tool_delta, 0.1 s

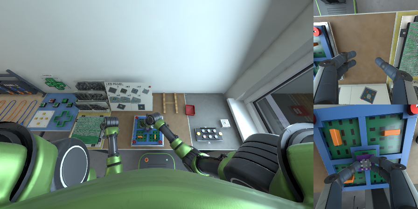R -81 893 278, 3 100 1, 100 -3 0, 21, tips 0 -20 145, 12 18 146, -12 18 146. L -352 838 235, 0 100 0, -99 0 14, 44, tips 0 31 145, 12 -30 147, -12 -30 146. Base. Head 0 60. Camera 1816, 0 87 50, 100 0 0

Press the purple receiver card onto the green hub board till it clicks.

R499500513500500500485t500518493i500489497m500489497 L500500500500500500501t500499500i500500500m500500500 B500500500 E500500
